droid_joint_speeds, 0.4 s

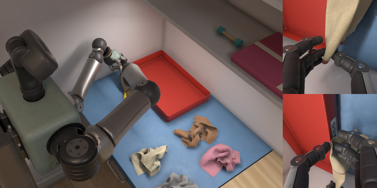R joints 90 -13 -118 65 -48 -17 -7, 630 177 109, 49 19 -85, -87 9 -48, 0, tips 0 -7 143, 23 22 147, 0 11 144, -23 22 146. L joints 25 -5 33 93 8 -87 -43, 640 425 109, 50 -2 -87, -87 4 -50, 0, tips 0 6 142, 23 -22 147, 0 -12 144, -23 -21 146. Torso joints 800. Base. Camera -92 -763 1349, 41 55 -73, 81 -59 1

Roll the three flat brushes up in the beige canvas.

[0.02, 0.01, 0.02, 0.02, -0.02, 0.00, 0.01, 1.00, 0.000, 0.000, 0.000, 0.000, 0.000, 0.000, 0.000, 0.000, 0.000, 0.000, 0.000, 0.000, 0.01, 0.01, -0.01, 0.02, 0.00, -0.03, 0.01, 1.00, 0.000, 0.000, 0.000, 0.000, 0.000, 0.000, 0.000, 0.000, 0.000, 0.000, 0.000, 0.000, 0.000, 0.000, 0.000, 0.000]
